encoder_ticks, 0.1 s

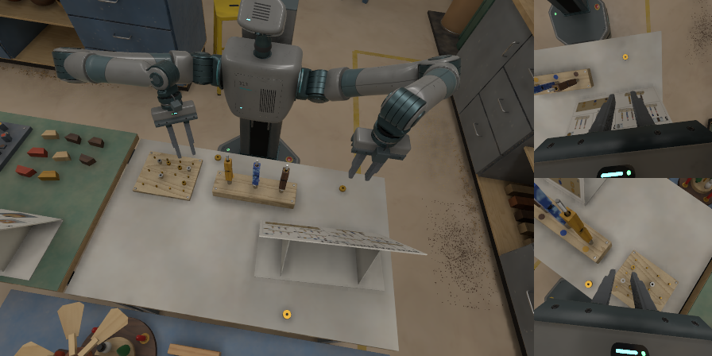R joints 118 54 -83 135 -76 85 56, 460 -193 961, 34 19 -92, 47 -88 -1, 36. L joints 147 48 -121 92 -54 103 39, 524 358 1086, 0 0 -100, -1 100 0, 36. Torso joints 483. Base. Camera 998 110 1756, -52 -2 -85, -15 99 7
3394,2666,1104,3589,1187,3017,2685,36,3726,2590,666,3098,1437,3222,2490,36,483,0,0,2048

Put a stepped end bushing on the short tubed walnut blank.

3325,2776,1101,3555,1160,3003,2460,36,3726,2590,666,3098,1437,3222,2490,36,484,0,0,2048
